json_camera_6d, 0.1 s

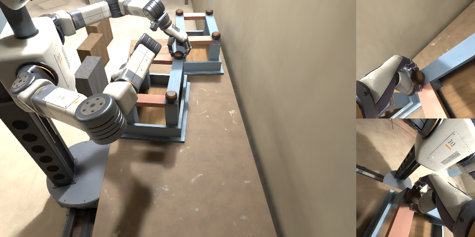R -204 -99 922, 1 69 73, -99 -11 11, 40, tips 15 20 124, 24 75 125, 7 75 125, -10 40 63, -21 39 58. L 2 -298 1106, 1 68 73, -99 -9 9, 39, tips 16 -20 124, 24 -74 126, 6 -73 126, -10 -40 61, -21 -40 55. Camera 821, -1 -68 -73
{"right": {"position": [-0.204, -0.099, 0.922], "rotation": [-0.159, 0.719, -0.677, -0.987, -0.111, 0.115], "gripper": 0.040, "thumb": [0.015, 0.020, 0.124], "index": [0.024, 0.075, 0.125], "middle": [0.007, 0.075, 0.125], "ring": [-0.010, 0.040, 0.063], "little": [-0.021, 0.039, 0.058]}, "left": {"position": [0.002, -0.298, 1.106], "rotation": [-0.125, 0.725, -0.677, -0.992, -0.087, 0.090], "gripper": 0.039, "thumb": [0.016, -0.020, 0.124], "index": [0.024, -0.074, 0.126], "middle": [0.006, -0.073, 0.126], "ring": [-0.010, -0.040, 0.061], "little": [-0.021, -0.040, 0.055]}}

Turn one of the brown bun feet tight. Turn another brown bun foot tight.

{"right": {"position": [-0.204, -0.099, 0.922], "rotation": [-0.547, 0.612, -0.572, -0.837, -0.394, 0.379], "gripper": 0.025, "thumb": [0.016, 0.031, 0.123], "index": [0.023, 0.069, 0.125], "middle": [0.007, 0.069, 0.124], "ring": [-0.010, 0.040, 0.060], "little": [-0.021, 0.040, 0.056]}, "left": {"position": [0.002, -0.298, 1.106], "rotation": [-0.518, 0.628, -0.581, -0.855, -0.375, 0.358], "gripper": 0.024, "thumb": [0.015, -0.031, 0.123], "index": [0.023, -0.068, 0.125], "middle": [0.006, -0.067, 0.124], "ring": [-0.010, -0.040, 0.059], "little": [-0.021, -0.040, 0.054]}}
